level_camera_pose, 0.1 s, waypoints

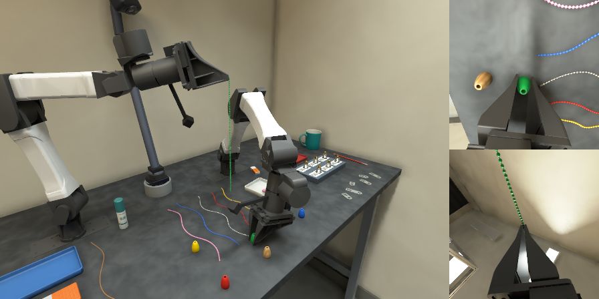R -2 44 570, 98 -21 -2, 1 -5 100, 3. L 68 459 516, -16 98 -10, -41 3 91, 19. Camera 476, -1 36 93, 100 2 0
R499511393598479498501495600003 L517615379484598490459503591019

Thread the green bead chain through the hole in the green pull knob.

R499511393598480498501496600002 L517599378485598486468508594018
